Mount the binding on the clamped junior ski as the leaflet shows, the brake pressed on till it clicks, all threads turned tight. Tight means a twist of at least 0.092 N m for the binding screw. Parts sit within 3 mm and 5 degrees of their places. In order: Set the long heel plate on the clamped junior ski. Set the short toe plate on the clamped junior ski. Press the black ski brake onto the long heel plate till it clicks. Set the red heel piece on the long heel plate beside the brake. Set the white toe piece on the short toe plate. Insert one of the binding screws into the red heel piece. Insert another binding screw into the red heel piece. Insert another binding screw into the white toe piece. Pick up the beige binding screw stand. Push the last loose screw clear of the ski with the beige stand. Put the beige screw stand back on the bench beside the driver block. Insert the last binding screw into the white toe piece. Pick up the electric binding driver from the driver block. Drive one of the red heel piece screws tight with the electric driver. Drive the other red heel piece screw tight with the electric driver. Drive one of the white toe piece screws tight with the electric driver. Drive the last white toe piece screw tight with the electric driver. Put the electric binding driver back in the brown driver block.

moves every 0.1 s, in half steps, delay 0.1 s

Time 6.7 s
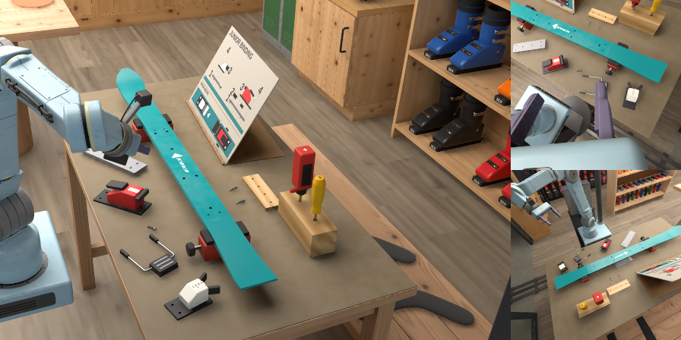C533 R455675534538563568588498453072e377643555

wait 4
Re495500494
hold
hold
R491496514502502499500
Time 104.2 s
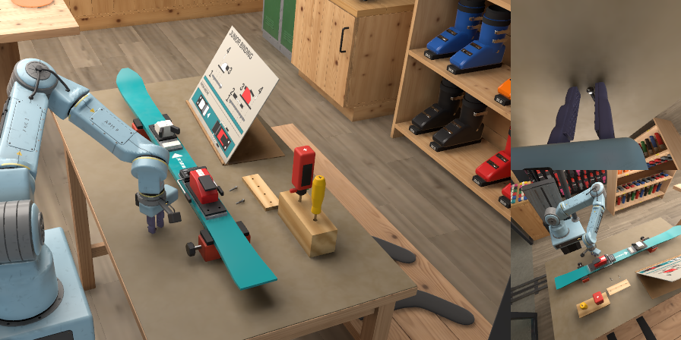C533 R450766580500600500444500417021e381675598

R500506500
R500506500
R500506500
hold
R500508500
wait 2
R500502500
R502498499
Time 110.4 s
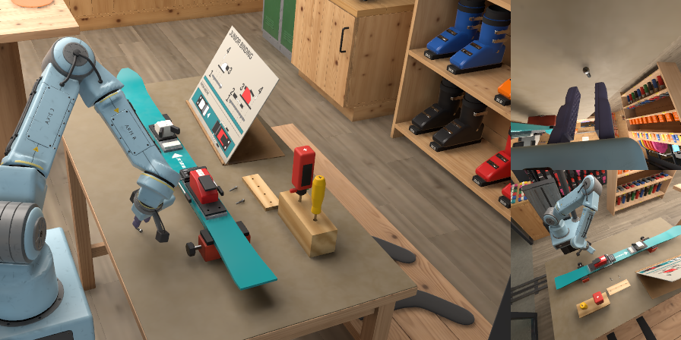C533 R440759578467589532430500429021e406658591

R500522503500506500500
R501518502
R500512500
R500508500
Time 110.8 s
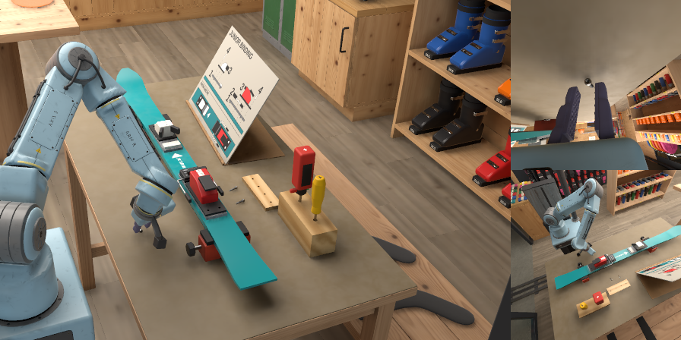C533 R441764578469589533427500431021e407661592

R500508500
R501506502
R500506500
R499506498
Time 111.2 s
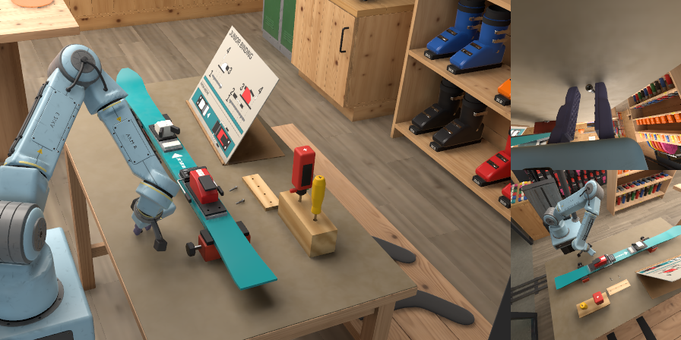C533 R441765579469589533427500431021e408662593

R500506500
hold
hold
R501502502e495506504
R502500506
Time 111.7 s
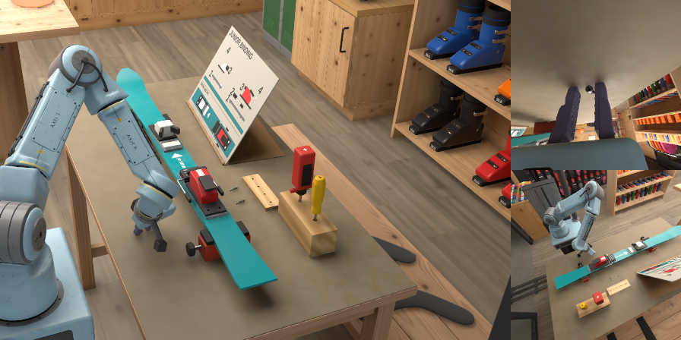C533 R441765578468589533427500431021e408662593

hold
R502500503
hold
hold
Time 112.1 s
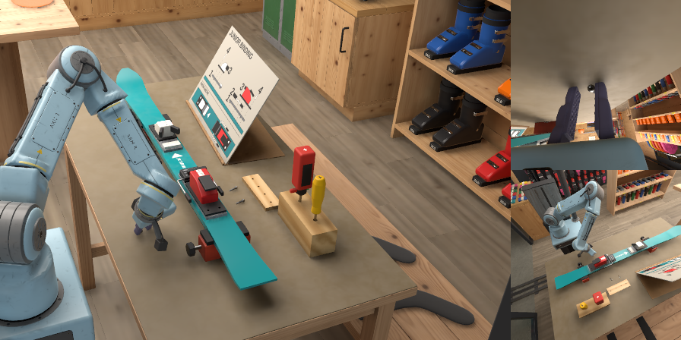C533 R441765579469589533427500431021e408663593

R500502500500500500479
hold
hold
hold
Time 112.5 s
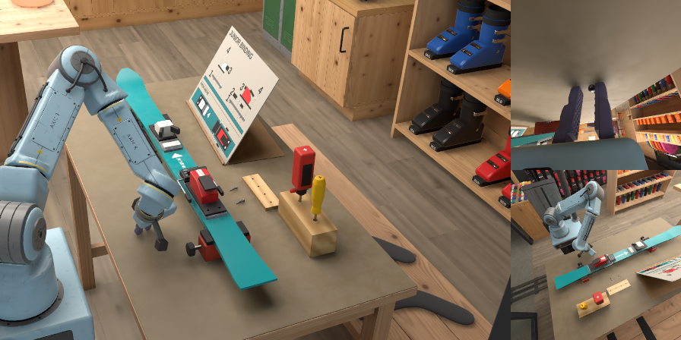C533 R441765579468589533427500431008e408663593

hold
hold
hold
hold
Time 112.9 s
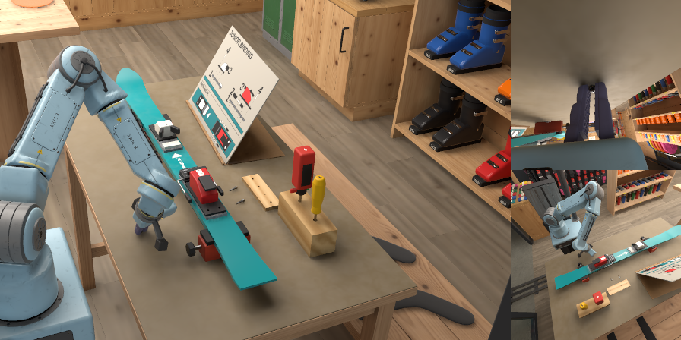C533 R441765579468589533427500431008e408663593

R500484500
R502468499499498498500
R511460494493486490500
R521462492487470482500
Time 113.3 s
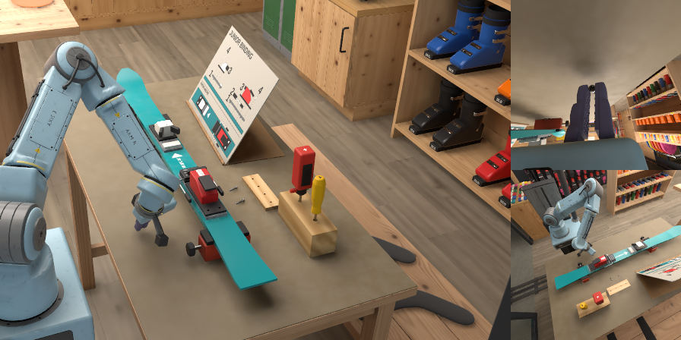C533 R443759578471592528433501426008e404658592

R527470490485458476500
R533480488482454473500
R538486487482452469500
R537486490485452466500
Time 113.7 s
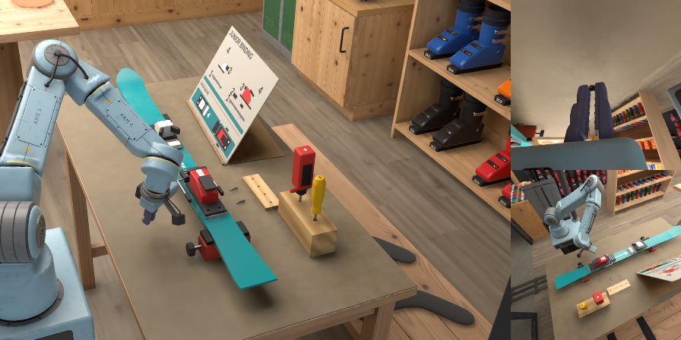C533 R449755576482598510458501409008e393662594

R538484491489450466500e448544517
R540484490492450466500e450546517
R540484490495452464500
R540482493498452464500e468518504
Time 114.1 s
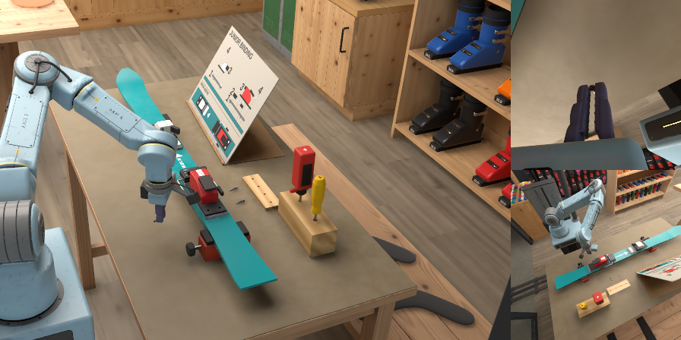C533 R458751574506600501494502400008e382671597

R539480496501450464500e480502497
R539480496506452465500
R539482498509452466500
R543480500511452464500
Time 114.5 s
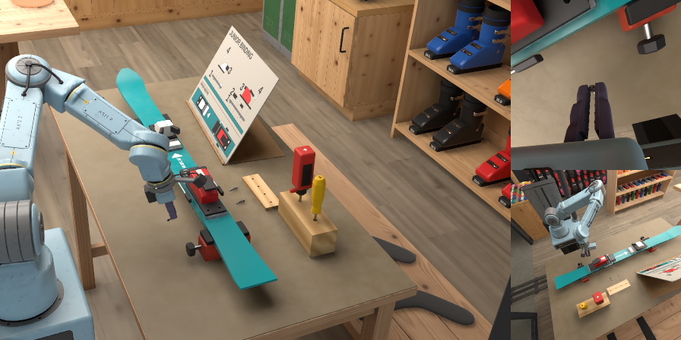C533 R466747573530595512531502405008e380672597

R545480504515452466500e530518510
R544480505517450470500e552494503
R544480505520450470500e575468494
R540478503524452472500
